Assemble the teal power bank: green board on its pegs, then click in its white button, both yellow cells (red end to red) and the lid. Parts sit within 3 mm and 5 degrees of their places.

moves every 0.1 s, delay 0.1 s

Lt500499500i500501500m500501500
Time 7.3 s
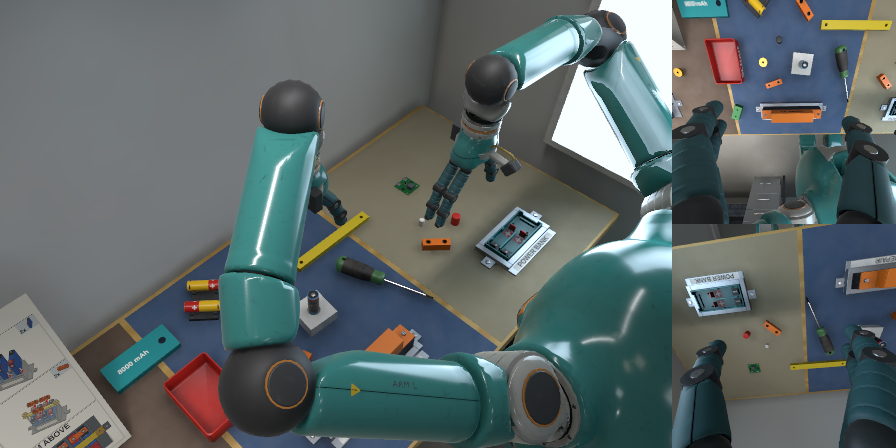C549 R556684428500600500426500433126t500425646i512574647m488574647e611638476 L488663385500600501574499567126t500575645i512426647m488426647e484633315

R499496500500500501500 L496506505500496500500t500491500i500509500m500509500
R497489500501500503500 L491515512500489500500t500488500i500512500m500512500
R494478500502501506500 L485526521500481500500t500489500i500511500m500511500
R492466500503501510500 L480534529500475500500t500491500i500511500m500511500
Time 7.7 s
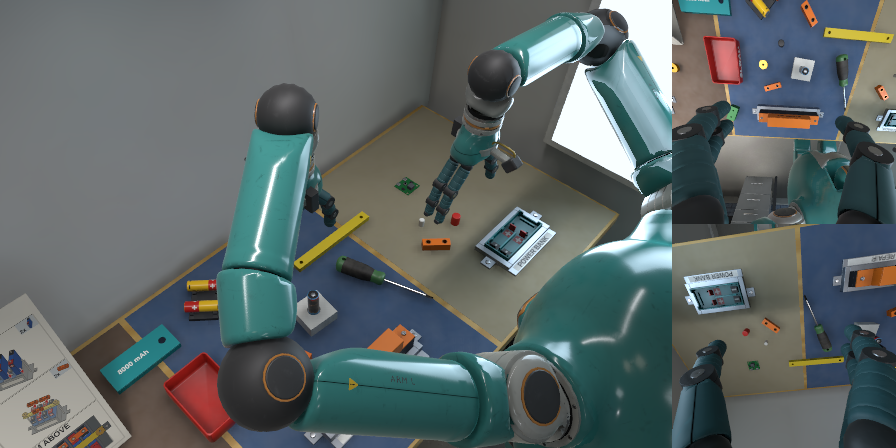C549 R555681428497600501426499433126t500425646i512574647m488574647e611637476 L485668388500600501566499575113t500566646i512436647m488436647e483634316

R492456499504501513500 L477538532500472500500t500493500i500511500m500511500
R493448497504501514500e512475489 L477538532500471500500t500494500i500511500m500511500
R496445494504501515500 L480532527500475501500t500494500i500511500m500511500
R499443492504501516500 L485524520500482501500t500494500i500511500m500511500e498503517
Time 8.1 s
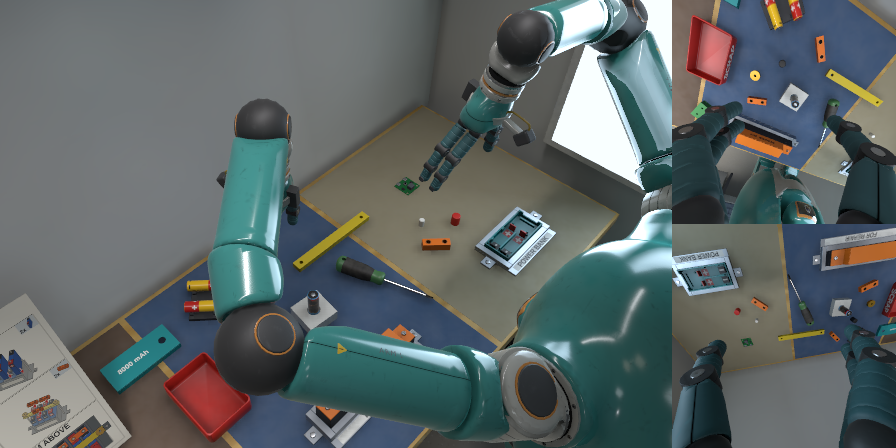C549 R551661427479597507426488434126t500425646i512574647m488574647e615629472 L476684402500600500530500595092t500557646i512448647m488448647e481636327

R502447492503501515500 L492514511501490501500t500493500i500511500m500511500e500500510
R505452492503501513500 L497505505501496500500t500492500i500511500m500511500
R505462493502500510500 Lt500491500i500512500m500512500
R504474494501500507500 Lt500491500i500512500m500512500
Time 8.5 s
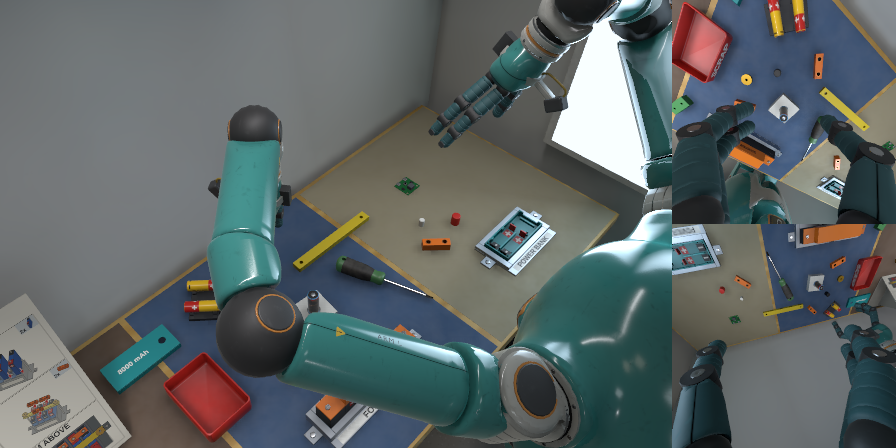C549 R552639424459590512428476434126t500425646i512574647m488574647e620620467 L472689406500600500517500598071t500549646i512461647m488461647e480637332

R502487497501500504500 Lt500491500i500512500m500512500
R501495499 Lt500491500i500512500m500512500
Lt500489500i500506500m500506500
Lt500488500i500505500m500505500
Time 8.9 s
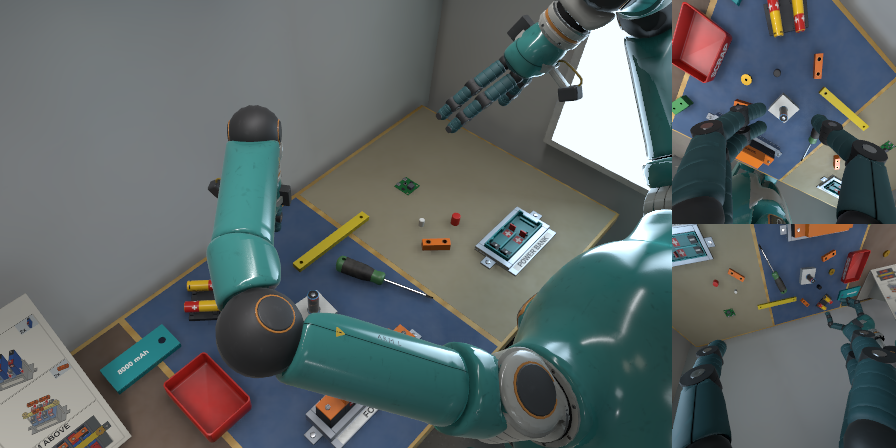C549 R552634423454588513430473434126t500425646i512574647m488574647e622617465 L473689406500600501518499598047t500538646i512474647m488474647e480637332

Lt500487500
Lt500494499i500506499m500506499 B500500499
Lt500496500i500501500m500501500 B499502490
Lt500493498i500505499m500505499 B497506475
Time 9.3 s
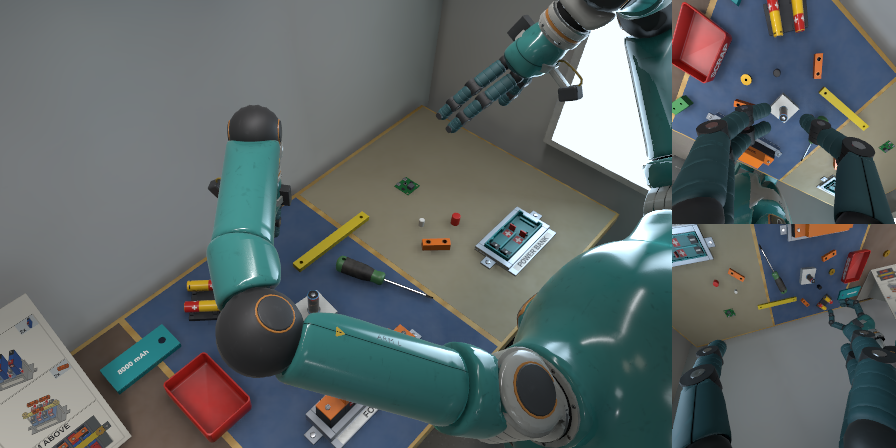C549 R553634423454588513430473434126t500425646i512574647m488574647e622617465 L473689406500600501518499598030t500526646i512479647m488479647e480637332

Lt500497500i500499500m500499500 B495511458
B494514445
B493516436
B492517432
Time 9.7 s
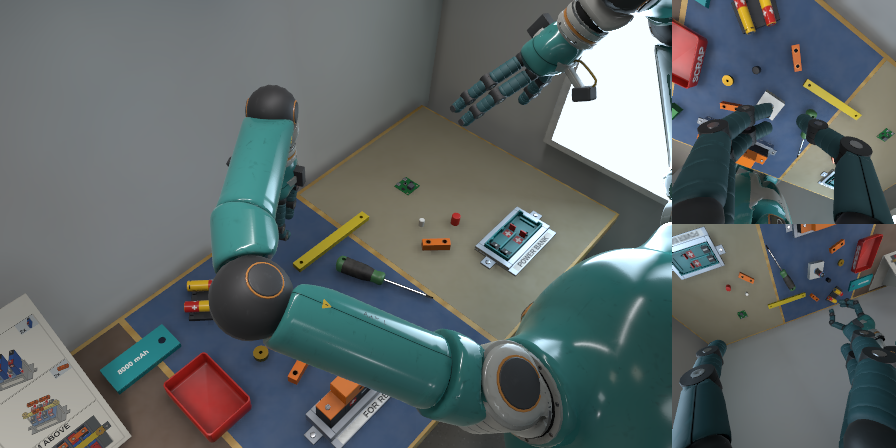C549 R560634426457588519421473444126t500425646i512574647m488574647e633617459 L479688420500600501531499595027t500523645i512479646m488479646e477637343

R500500500 B493517432
B493516437
B494513446
B496510459
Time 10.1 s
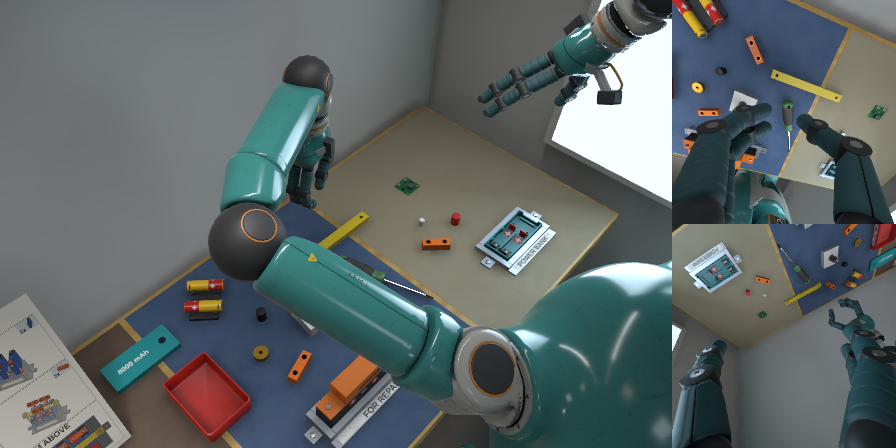C549 R572634427461588527412473461126t500425646i512574647m488574647e650617445 L491689437500600500549500587027t500523646i512479647m488479647e474637363

B498506475
B499502489
B497502489
B494504475
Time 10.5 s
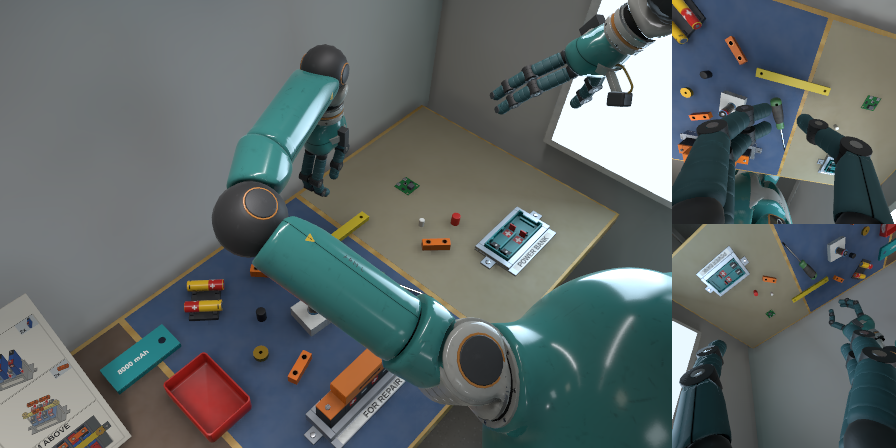C549 R576634427463588530410473467126t500425646i512574647m488574647e656617439 L496689443500600500555500584027t500523646i512478647m488478647e474637372

B491507458
B489510444
B488513435
B487513431
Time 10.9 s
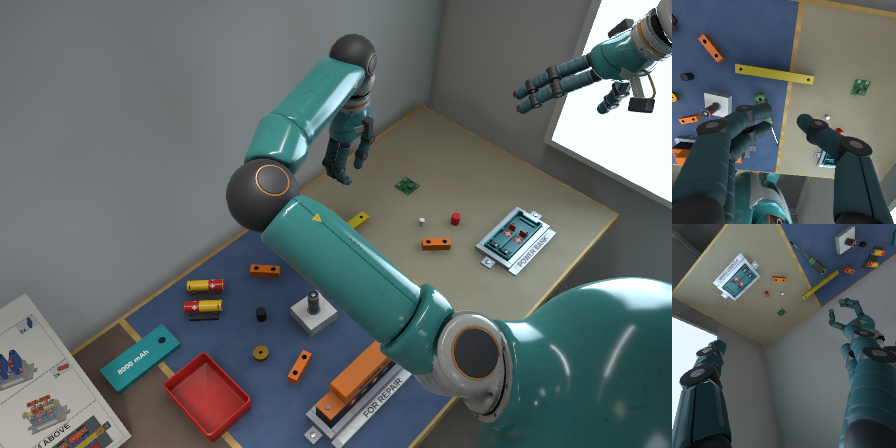C549 R586634425467588534406473479126t500425646i512574647m488574647e666617428 L509689452500600500566500575027t500523646i512478647m488478647e477637382

B487513432
B487512438
B489510447
B492507460
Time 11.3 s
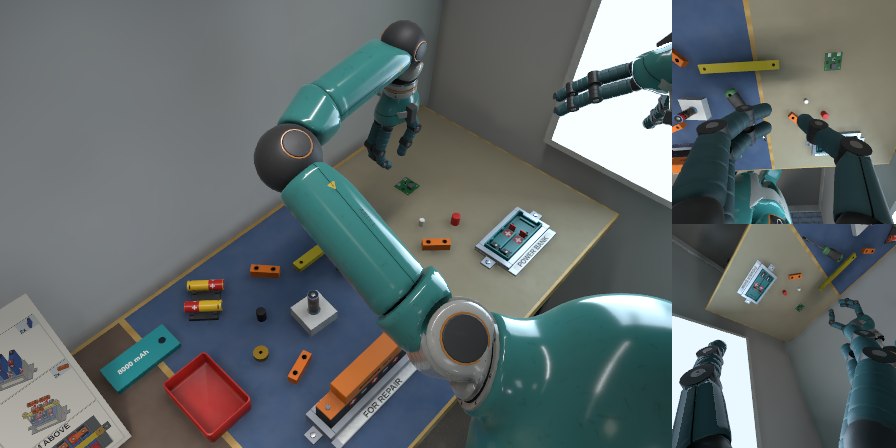C549 R600634420475588540404473498126t500425646i512574647m488574647e678617407 L529689461500600500579500561027t500523646i512478647m488478647e484637399

B496504475
L500501501
hold
hold
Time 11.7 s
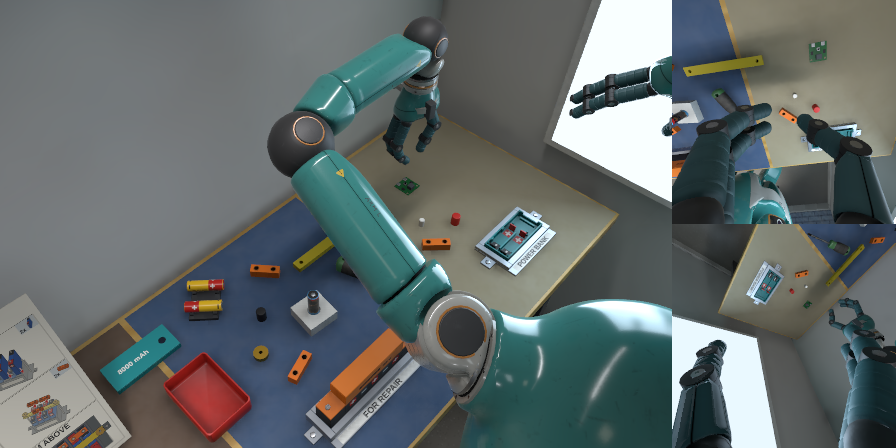C549 R604634418477588542404473504126t500425646i512574647m488574647e682617397 L536689463500600500583500556027t500523646i512478647m488478647e488637406

hold
hold
hold
L504510511500491500500
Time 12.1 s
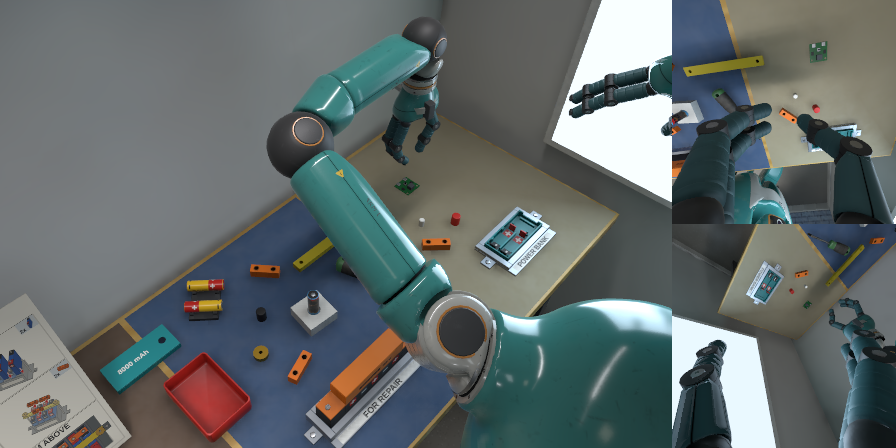C549 R604634418477588541404473504126t500425646i512574647m488574647e682617398 L536689463500600500583499556027t500523646i512478647m488478647e488637406

L507521523500481500500
L511535533500474501500
L513545539500471500500
L513554538500472500500
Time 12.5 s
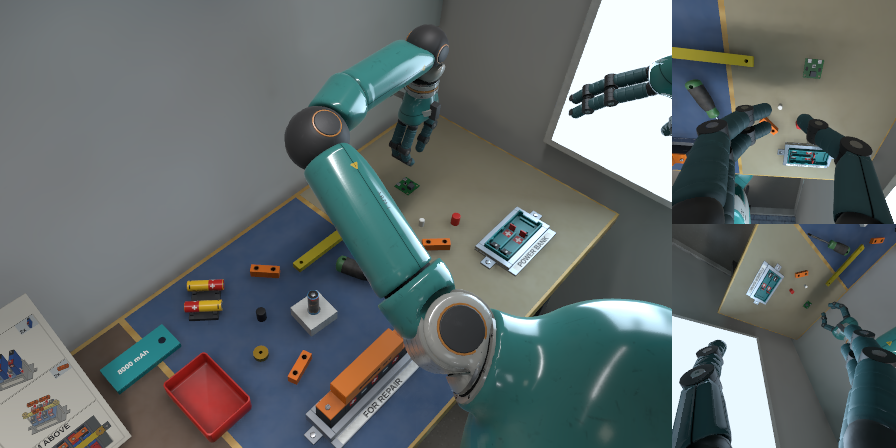C549 R604634418477588542404473504126t500425646i512574647m488574647e682617398 L539700474500600500563500578027t500523646i512478647m488478647e494639412

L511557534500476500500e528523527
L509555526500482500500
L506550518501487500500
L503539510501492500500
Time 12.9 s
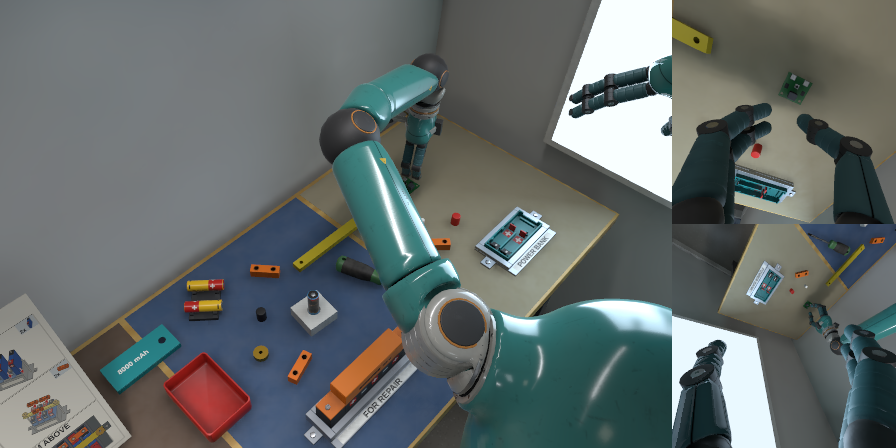C549 R604634418477588541404473504126t500425646i512574647m488574647e682618398 L544723487500600499535501594027t500523646i512478647m488478647e506649424

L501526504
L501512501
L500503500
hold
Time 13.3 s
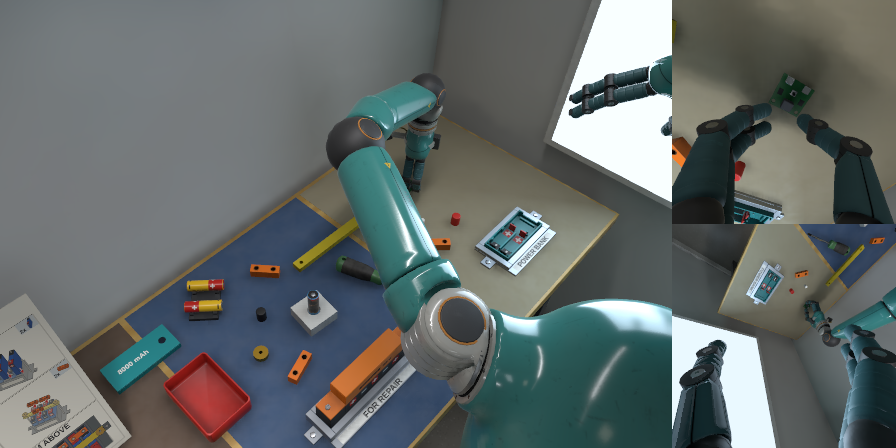C549 R604634418477588542404473504126t500425646i512574647m488574647e682617398 L544733489500600500530500595027t500523646i512478647m488478647e508656427

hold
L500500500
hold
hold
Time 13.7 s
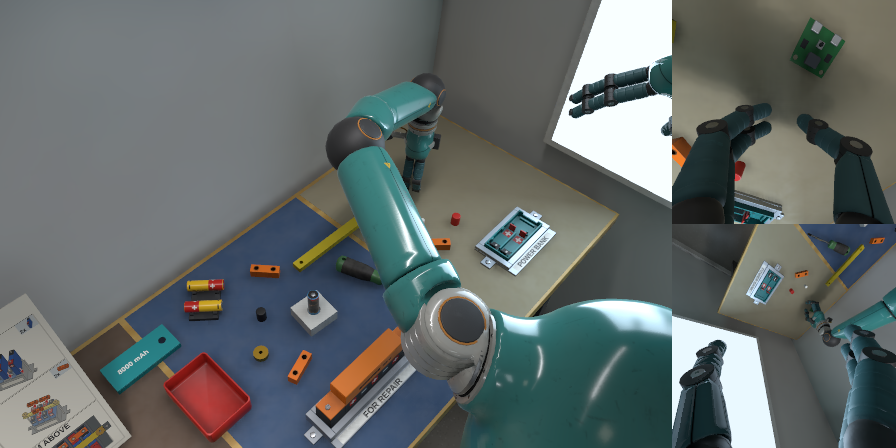C549 R604634418477588541404473504126t500425646i512574647m488574647e682617398 L544733489500600500530500595027t500523646i512478647m488478647e508656427

hold
hold
L493499506500499500500
L486497513
L481497518500498500500
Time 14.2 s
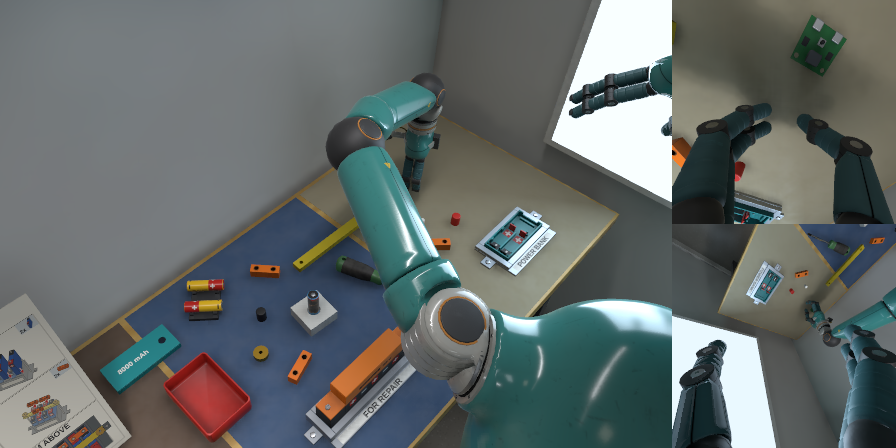C549 R604634418477588542404473504126t500425646i512574647m488574647e682617398 L543732490500600500530500595027t500523646i512478647m488478647e508656427

L479497520
L481497518500499500500
L486498513500499500500
L493499507
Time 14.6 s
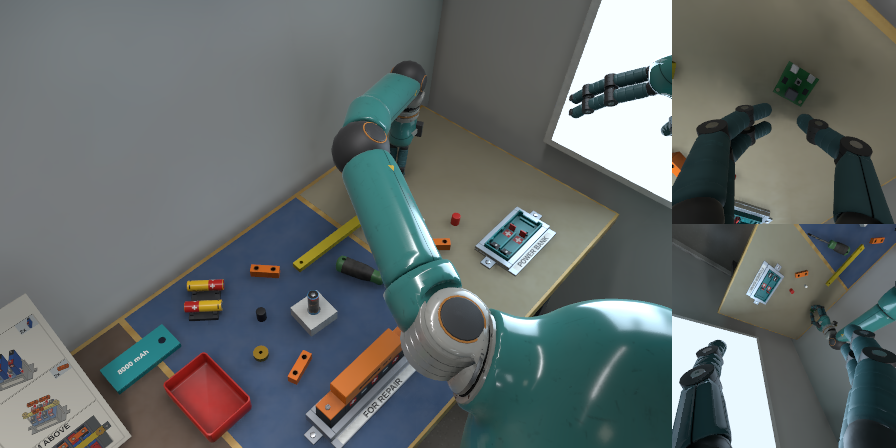C549 R604634418477588542404473504126t500425646i512574647m488574647e682617398 L535731498500600500528500596027t500523646i512478647m488478647e511660429

hold
hold
hold
hold
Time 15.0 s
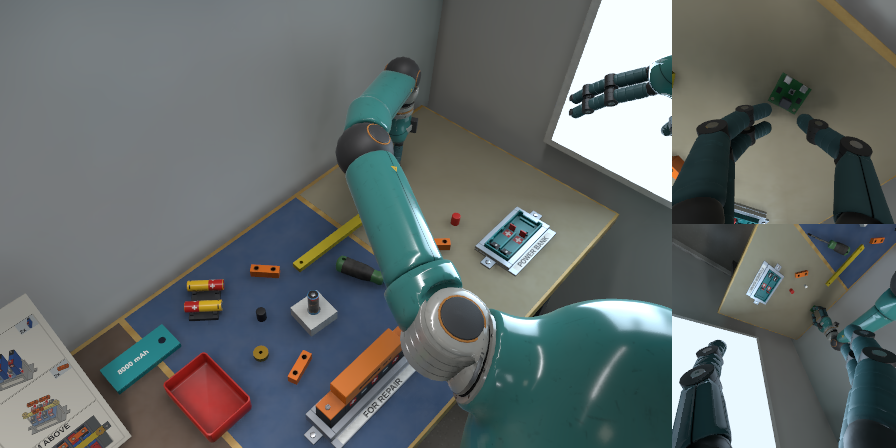C549 R604634418477588542404473504126t500425646i512574647m488574647e682617398 L533731500500600500527500596027t500523646i512478647m488478647e512661429

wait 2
L498508501t500495500i500505500m500505500
L497516502
L498516501t500495500i500505500m500505500
L500511500i500501500m500501500
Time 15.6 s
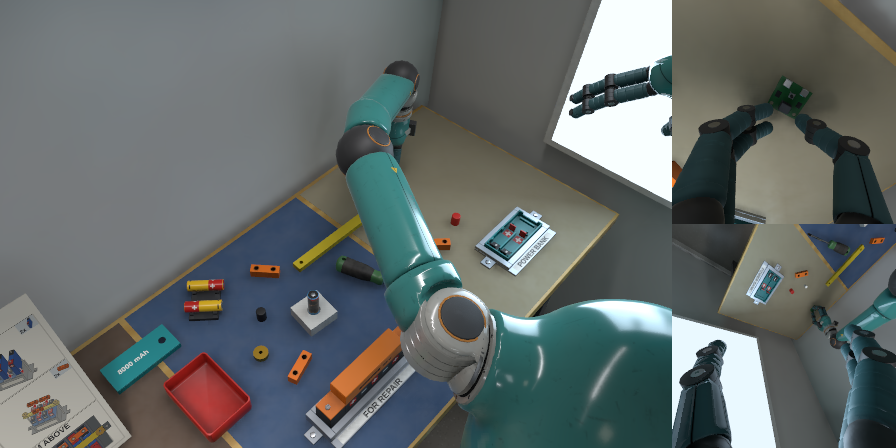C549 R604634418477588542404473504126t500425646i512574647m488574647e682617398 L532734500500600500527500596021t500520646i512481647m488481647e512663430

L500505500t500495498i500504499m500504499
L500502500t500498500i500501500m500501500
Lt500496499i500504499m500504499
Lt500494498i500505498m500505498
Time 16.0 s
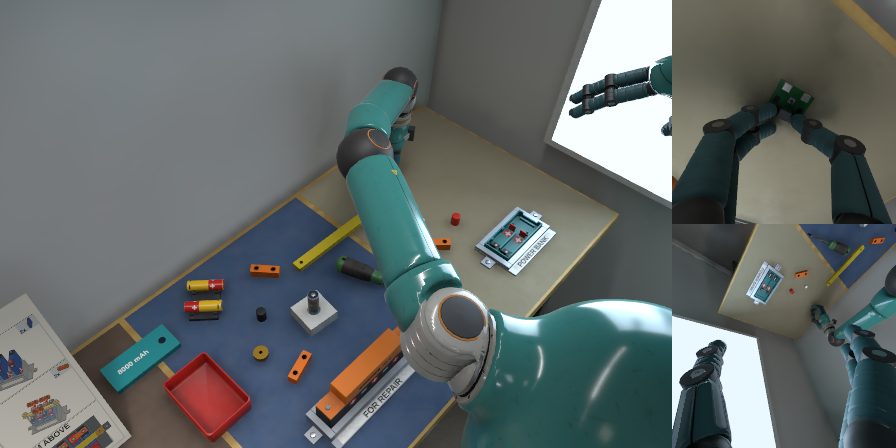C549 R604634418477588542404473504126t500425646i512574647m488574647e682617398 L532737500500600500527500596014t500515645i512485646m488485646e512664430

Lt500502501i500503501m500496500
Lt500494499i500506498m500496500
Lt500496500i500507498
Li500506497m500495501
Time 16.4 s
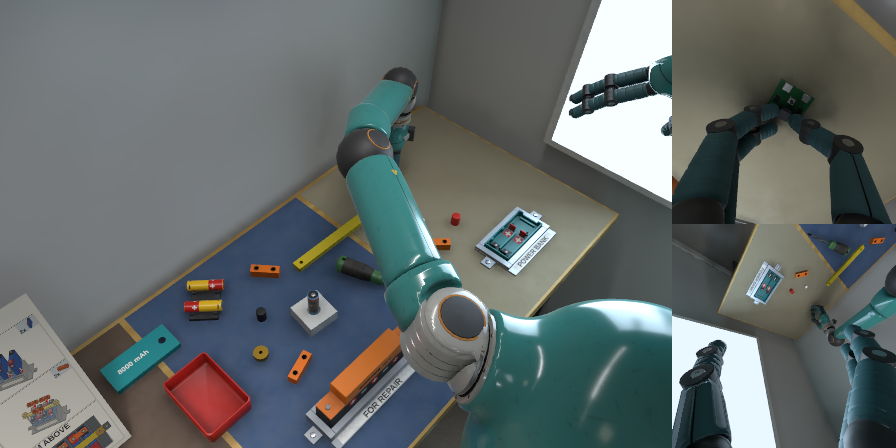C549 R604634418477588542404473504126t500425646i512574647m488574647e682617398 L532737500500600500527500596011t500514645i512487646m488484646e512664430

Lm500495501
hold
Lm500495500
hold
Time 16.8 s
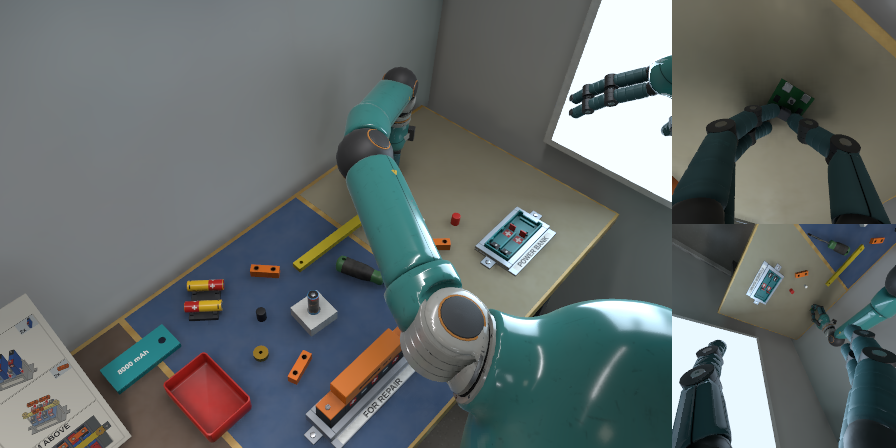C549 R604634418477588542404473504126t500425646i512574647m488574647e682617398 L532737500500600500527500596012t500512645i512487646m488479647e512664430

hold
hold
L501488499500501500500
L504474497500503500500
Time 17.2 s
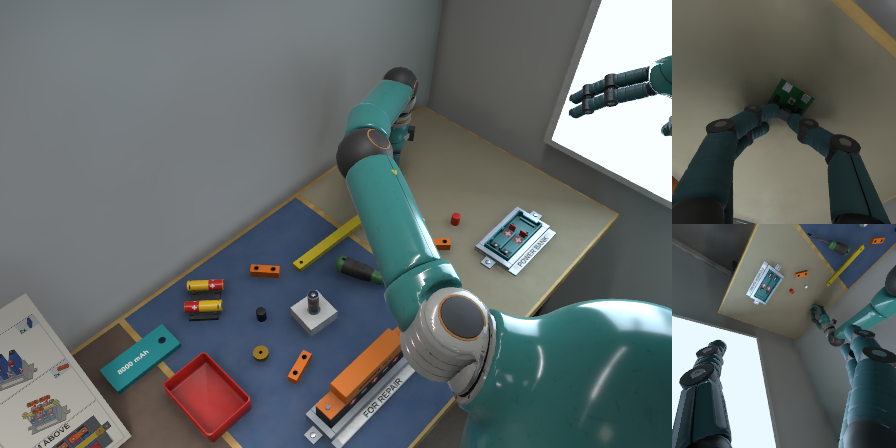C549 R604634418477588541404473504126t500425646i512574647m488574647e682617398 L532736500500600500527500596014t500512645i512487646m488476646e512664430

L516464490500511500500
L529463482500520500500e496472491
L539468474501527500500e496471491
L545476470501531500500
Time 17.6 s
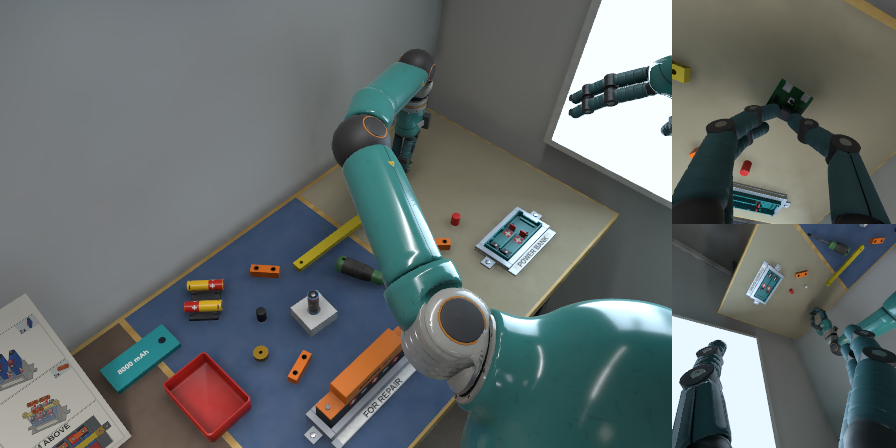C549 R604634418477588542404473504126t500425646i512574647m488574647e682617398 L541722495500600501547499588014t500513645i512488645m488476646e510655427

L548484468500533499500
L549488468500533499500
L548494468500533499500
L549497467500533498500
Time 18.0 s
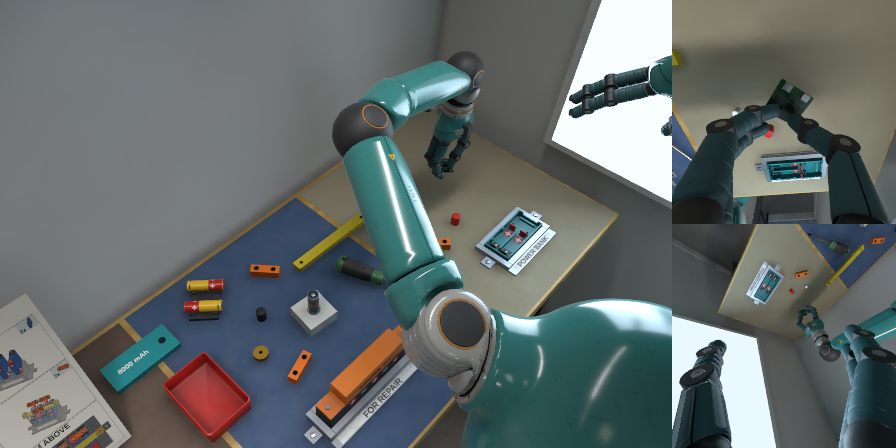C549 R604634418477588541404473504126t500425646i512574647m488574647e682617398 L562715481501600502583498556014t500513645i512488645m488476646e511647425

L549501467500533498500e516495504
L548504468500533499500
L548509468500533499500
L547514469500532498500
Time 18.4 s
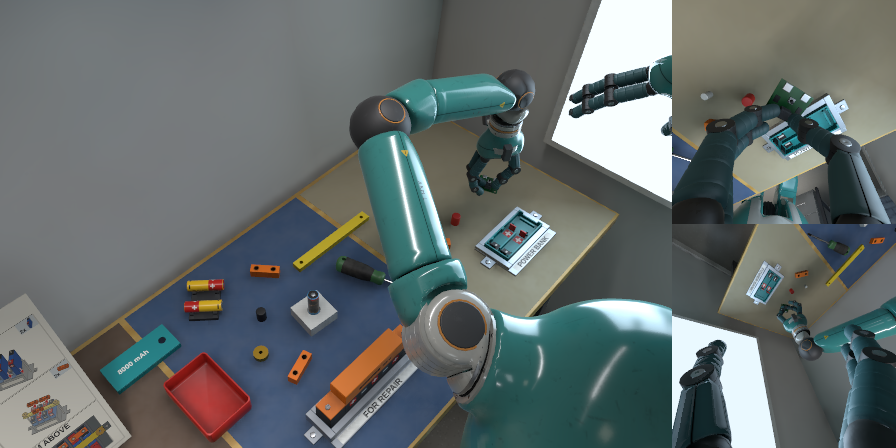C549 R604634418477588542404473504126t500425646i512574647m488574647e682617398 L580716468502600501599497515014t500513645i512488645m488476646e517645427

L539520474500526498500
L529524481499519499500
L516524489499511499500
L506519496500504499500
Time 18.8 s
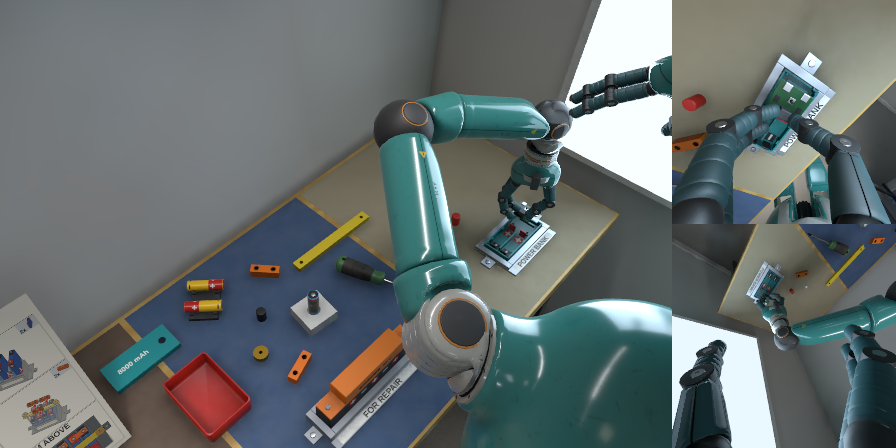C549 R604634418477588542404473504126t500425646i512574647m488574647e682617398 L598725456504600499596496473014t500513645i512488645m488476646e527650430

L500511500
L500503500500500500500
Le500497499
hold
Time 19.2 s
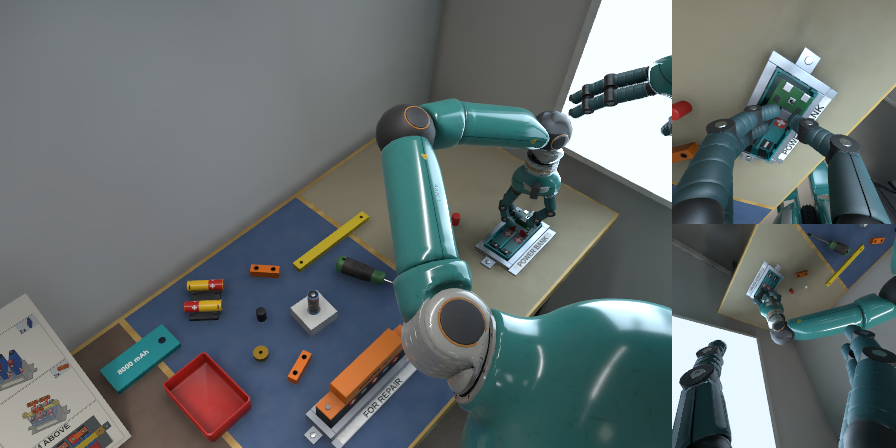C549 R604634418477588542404473504126t500425646i512574647m488574647e682617398 L598729455504600499596496472014t500513645i512488645m488476646e528653431

hold
L499502501498499498500
L499504502497498496500
L500506502498498496500
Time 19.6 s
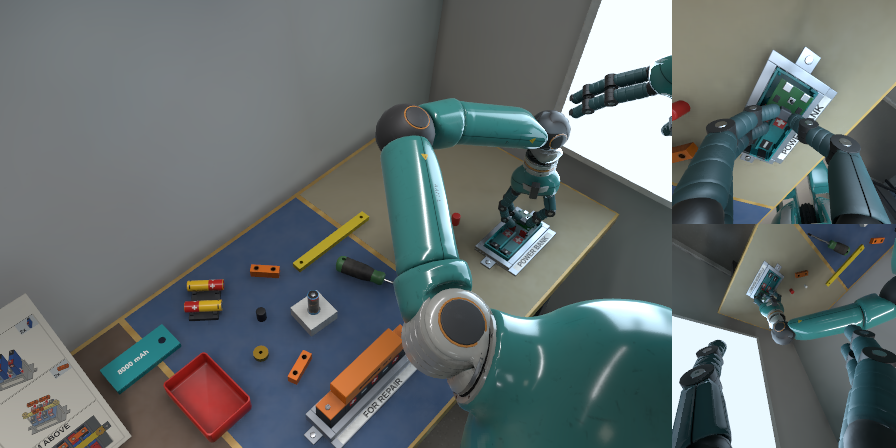C549 R604634418477588542404473504126t500425646i512574647m488574647e682617398 L598729455505600498596495472014t500513645i512488645m488476646e527653431

L500505501499499498500
L500503500
hold
hold
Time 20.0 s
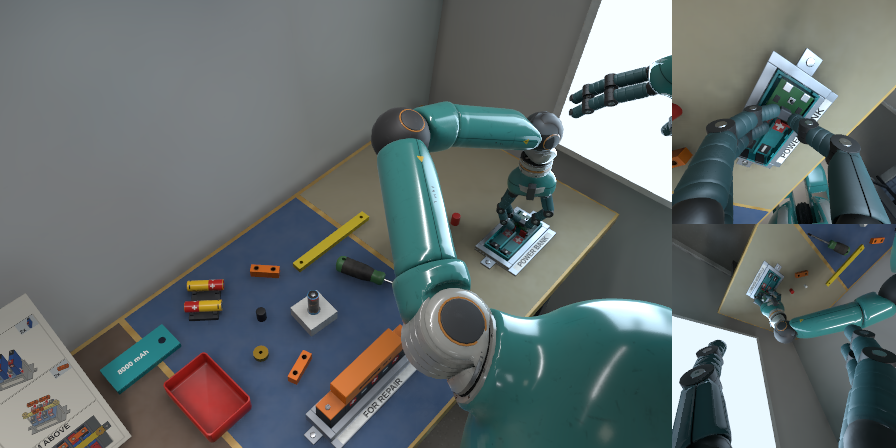C549 R604634418477588542404473504126t500425646i512574647m488574647e682617398 L598731456509600496596490474014t500513645i512488645m488476646e526655431

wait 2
L500501499501500500500
L500503499
L500503500
L500503500
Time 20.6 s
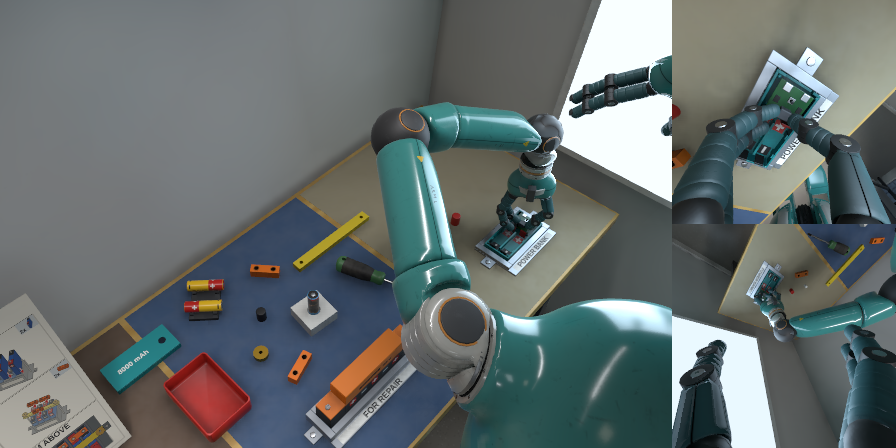C549 R604634418477588542404473504126t500425646i512574647m488574647e682617398 L598732456509600497596491474014t500513645i512488645m488476646e526655431

hold
L500501500
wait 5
Lt500498499i500503499
L500499500t500501500i500501500
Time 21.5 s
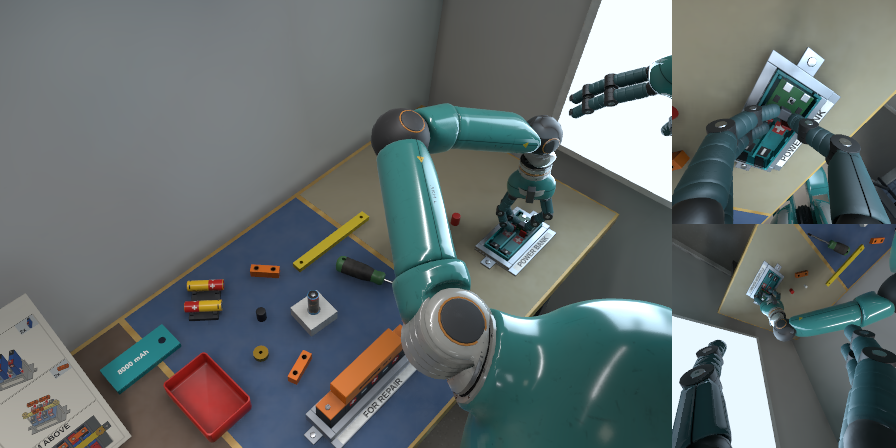C549 R604634418477588541404473504126t500425646i512574647m488574647e682617398 L598733456509600497596491474014t500513645i512488645m488476646e526655431

Lt500502500i500498500m500498500
L499496500t500503500i500497500m500497500
L497487500501499500500t500504500i500496500m500495500
L491478501501496501500t500509500i500493500m500495500
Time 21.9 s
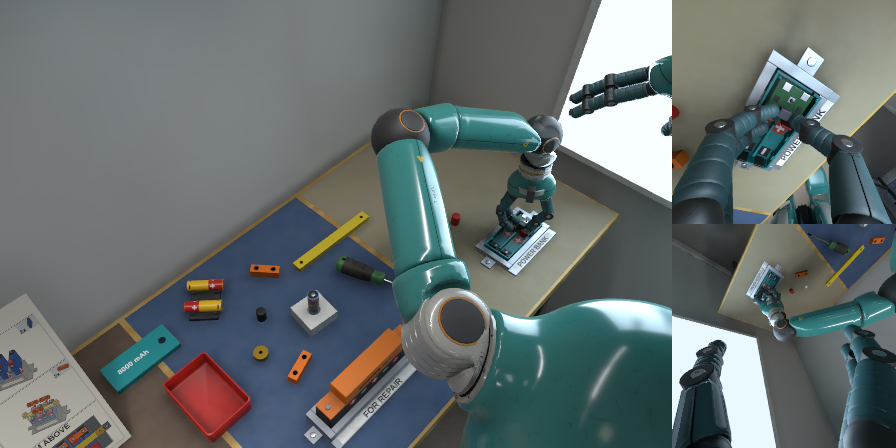C549 R604634418477588541404473504126t500425646i512574647m488574647e682617398 L598732456509600497596491474017t500515646i512486646m488474646e526655431

L473477504500490502500i500493501m500498500
L454481506500484502500i500494501m500501500e465484486
L442487507500479503500m500504500e458486482
L438493506500478504500t500501500m500506500e458490480
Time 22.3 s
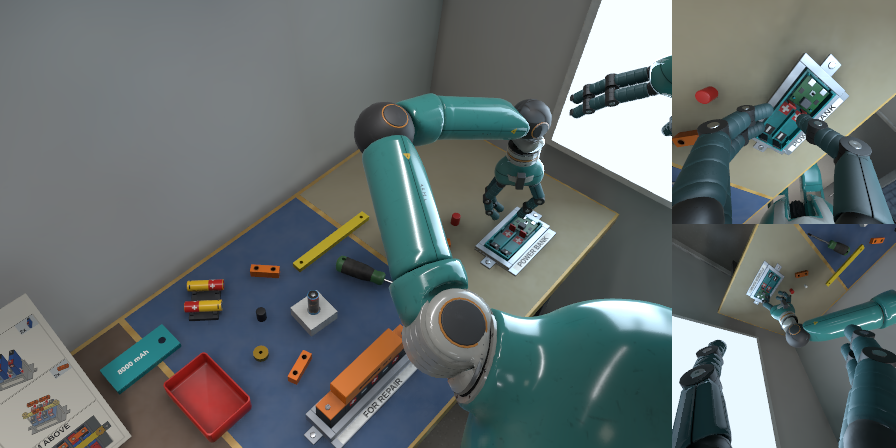C549 R604634418477588541404473504126t500425646i512574647m488574647e682617397 L587723457507600499599493488031t500523646i512479646m488471646e516649428

L438500506499478504500
L440503507499478503500i500499500
L446508506499480503500
L456511506500484503500
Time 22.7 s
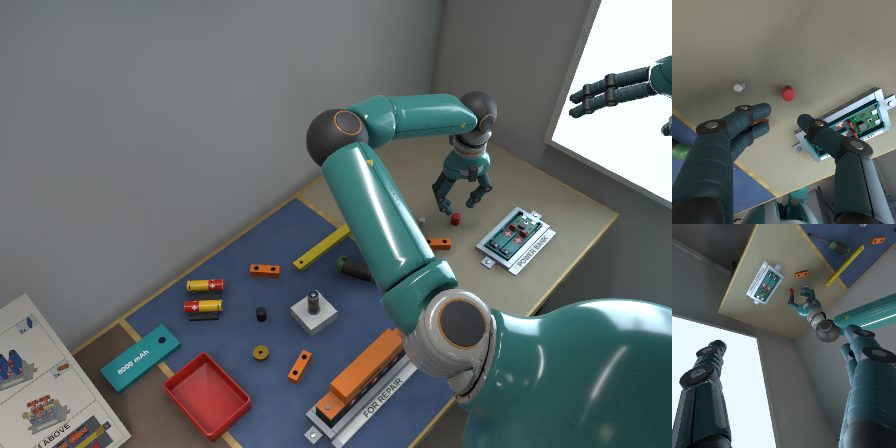C549 R604634418477588542404473504126t500425646i512574647m488574647e682617397 L561722460503600500598497521030t500524646i512478647m488476646e499647419

L473515503500491502500
L488516501500496501500
L497510500e502499501
Le502499501
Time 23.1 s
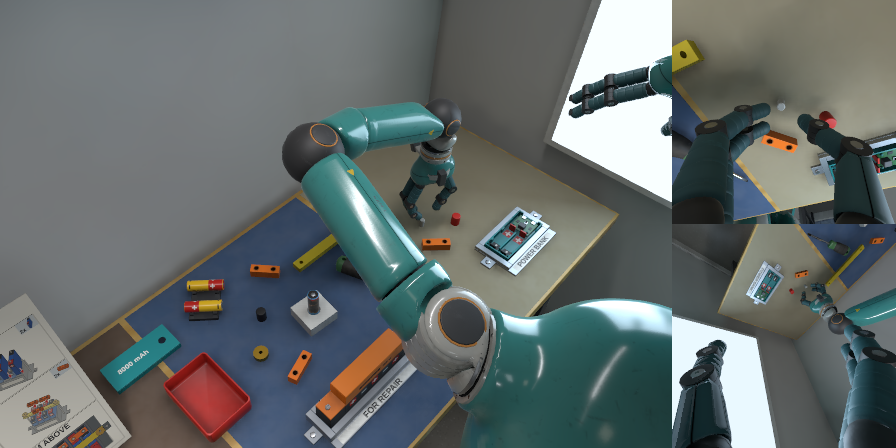C549 R604634418477588541404473504126t500425646i512574647m488574647e682617397 L547728462500600500593499537030t500524646i512477647m488477646e492650416

hold
L500500500
hold
hold
L501509501t500495500i500505500m500504500
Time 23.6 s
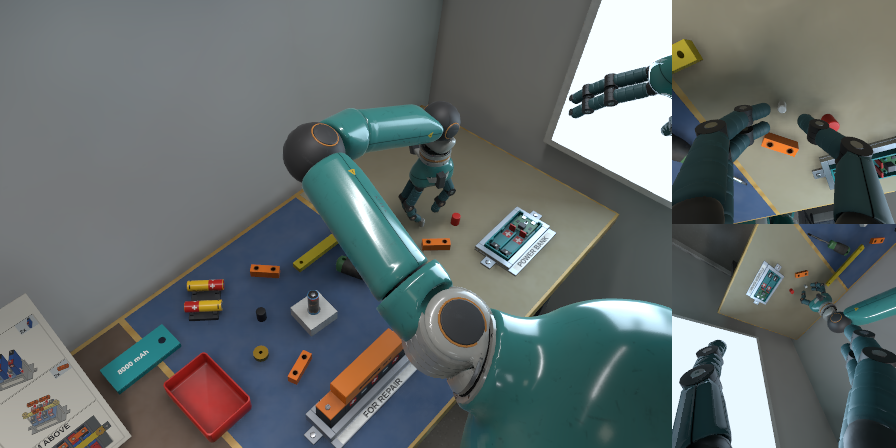C549 R604634418477588542404473504126t500425646i512574647m488574647e682617398 L547729462500600500593500537030t500524646i512477647m488477646e492650416

L501518501
L500519501t500495500i500505500m500504500
L500513501t500499500i500501500m500501500
L500506500t500496498i500503499m500503499
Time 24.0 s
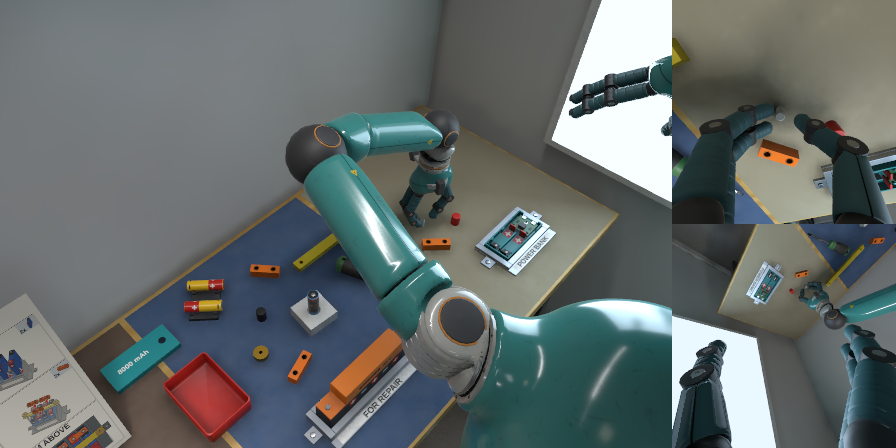C549 R604634418477588541404473504126t500425646i512574647m488574647e682617398 L548735462500600500593500537021t500519646i512481647m488480646e493652417

Lt500499500i500501500m500503500
L500500500t500497500i500502500m500501500
Lt500497500i500502500m500502500
Lt500498500i500503500m500502500
Lt500496500i500504500m500504500
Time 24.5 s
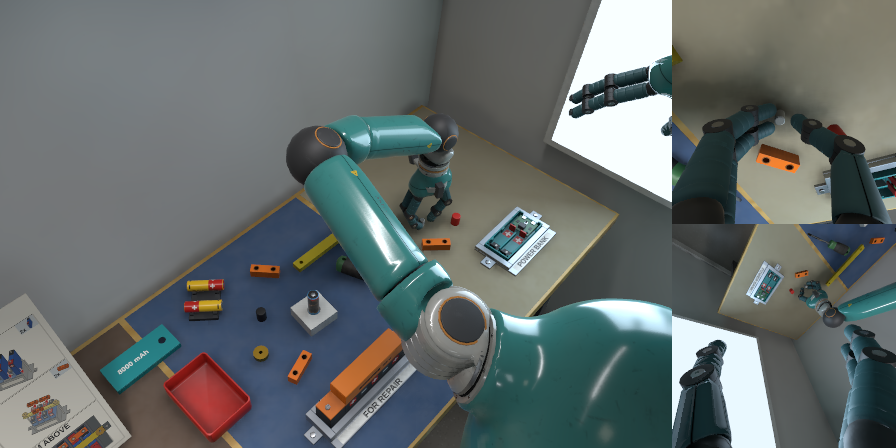C549 R604634418477588542404473504126t500425646i512574647m488574647e682617398 L548736462500600500593500537015t500516645i512484646m488483646e493653418

Li500504500
Lt500496500i500504500m500504500
Lt500496500i500504500m500504500
Lt500496500i500504500m500504500
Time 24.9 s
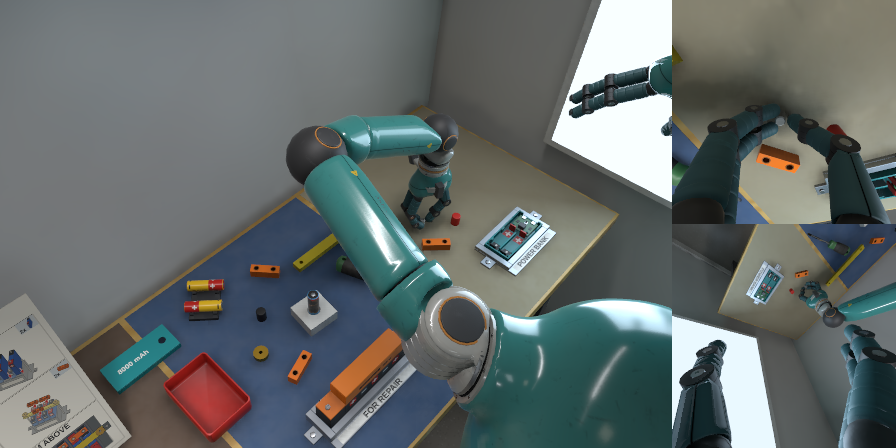C549 R604634418477588541404473504126t500425646i512574647m488574647e682617398 L548736462500600500593500537008t500512645i512488646m488486646e493653418

Lt500496500i500505500m500504500
Lt500501500i500505500m500504500
Li500505500m500499500
Lt500497499i500502499m500501499
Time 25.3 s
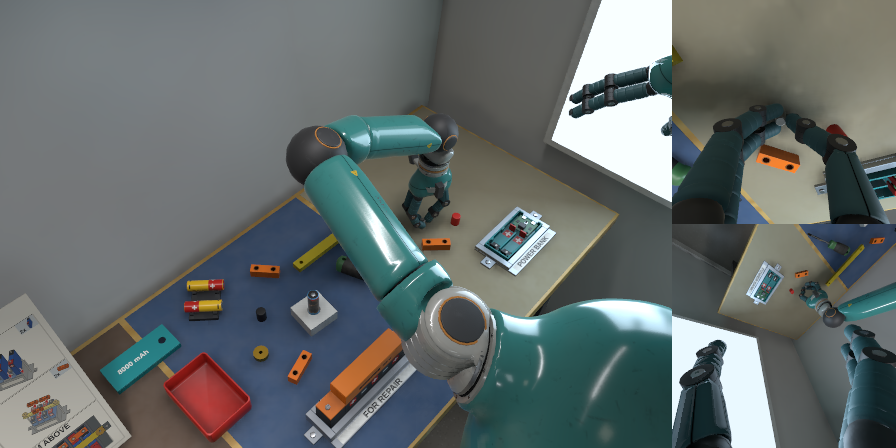C549 R604634418477588542404473504126t500425646i512574647m488574647e682617398 L548736462500600500593500537003t500511646i512492647m488490647e493653418

Lt500493498m500502499
Lt500494498i500501498
Lt500497499
Li500503498
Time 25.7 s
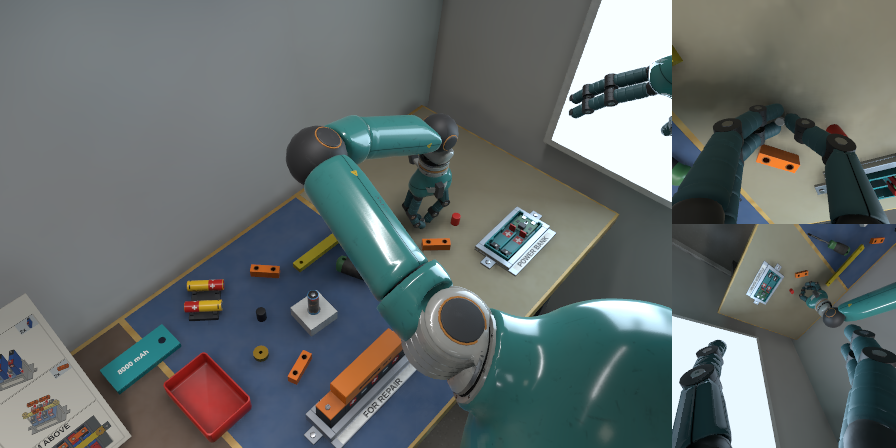C549 R604634418477588541404473504126t500425646i512574647m488574647e682617398 L548736462500600500593500537001t500509645i512491647m488489646e493653418

Li500503499
L500498500
L503486500500499500500
L510473500500498500500e506486499
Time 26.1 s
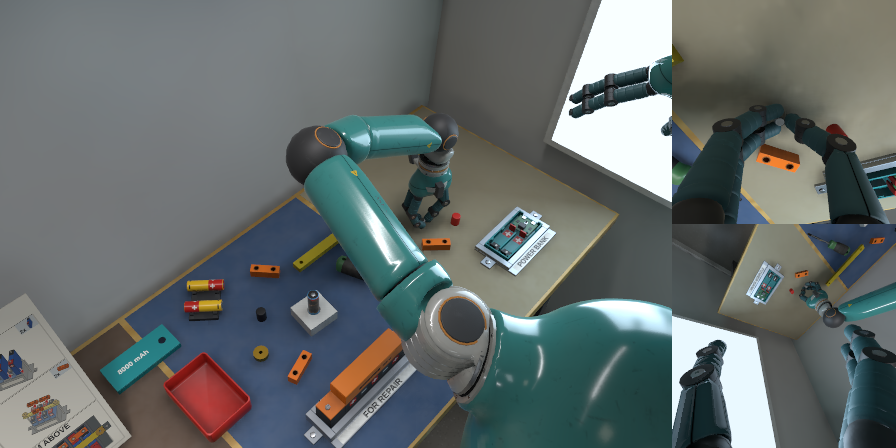C549 R604634418477588541404473504126t500425646i512574647m488574647e682617398 L548735462500600500593500537001t500509645i512492646m488489646e493653418

L528468500500494500500
L547471499500489501500
L560479499500487501500
L565487499500486500500e551490520
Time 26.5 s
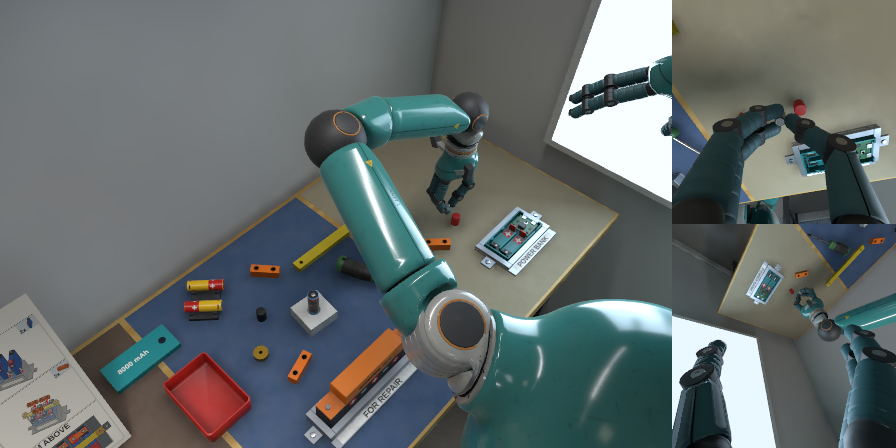C549 R604634418477588542404473504126t500425646i512574647m488574647e682617398 L562723462500600500588500547001t500509645i512492646m488490646e500647420

L567494499500485500500
L566500498500485500500
L560506498501487500500
L550511499501489500500
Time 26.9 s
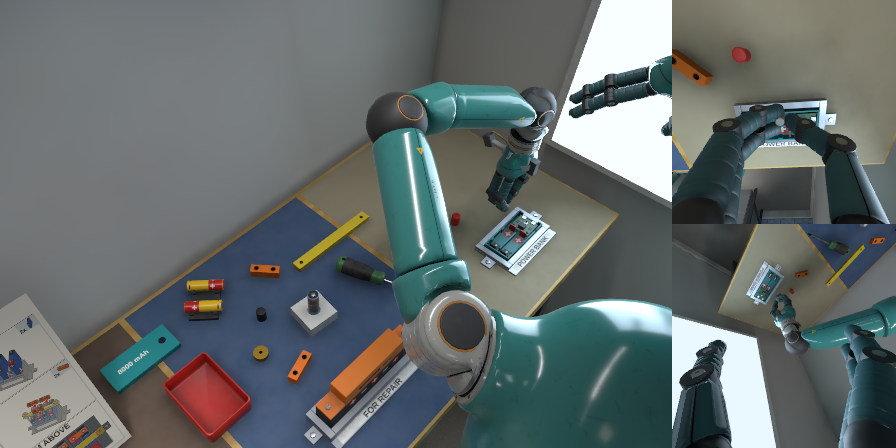C549 R604634418477588541404473504126t500425646i512574647m488574647e682617398 L591721461499600500576500565001t500509645i512492646m488490646e523645428

L531515500500493500500
L514516500500497499500
L503510500
L500504500
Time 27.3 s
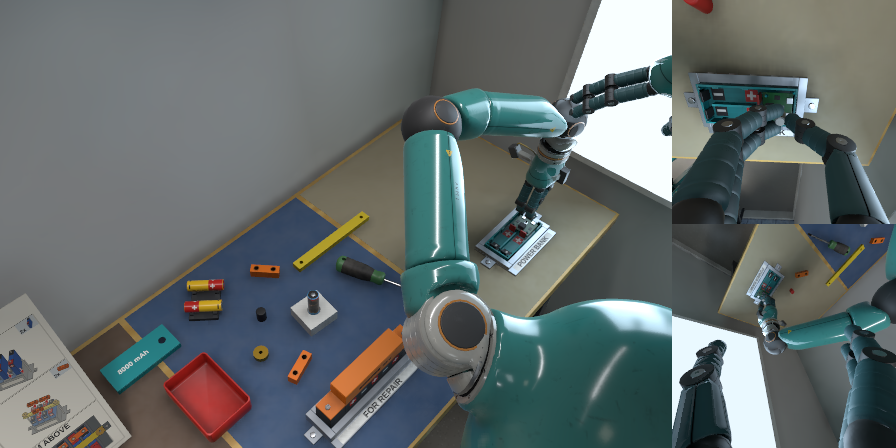C549 R604634418477588541404473504126t500425646i512574647m488574647e682617398 L602727461499600501570500572001t500509645i512492646m488490646e537648430

L500500500
hold
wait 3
L500505500
L500510500500499500500
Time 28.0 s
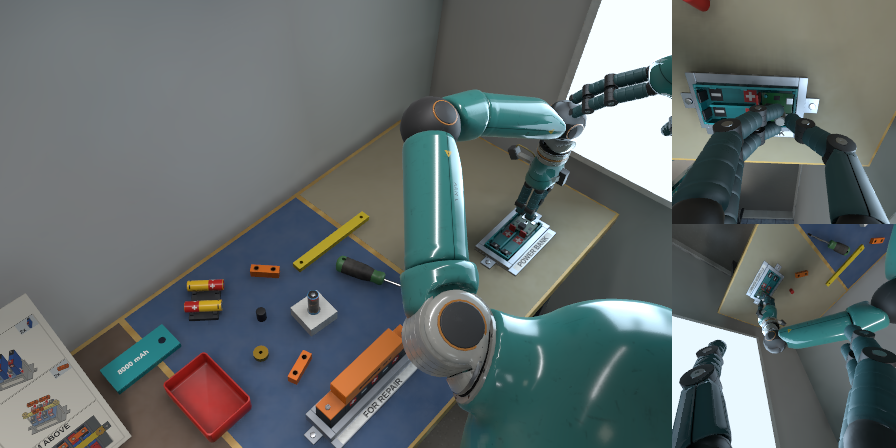C549 R604634418477588542404473504126t500425646i512574647m488574647e682617398 L602727461500600501570500571001t500509645i512492646m488490646e537649431

L500511500i500502500m500504499
L500508500e502500500
hold
hold
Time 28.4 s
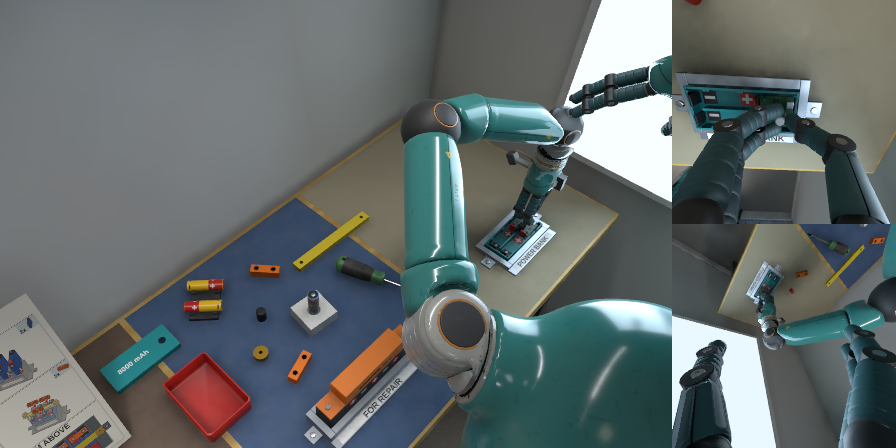C549 R604634418477588541404473504126t500425646i512574647m488574647e682617398 L602731461500600501569500572001t500509645i512491647m488490646e538650431

L500501500
hold
hold
Lt500499499i500501499m500501499
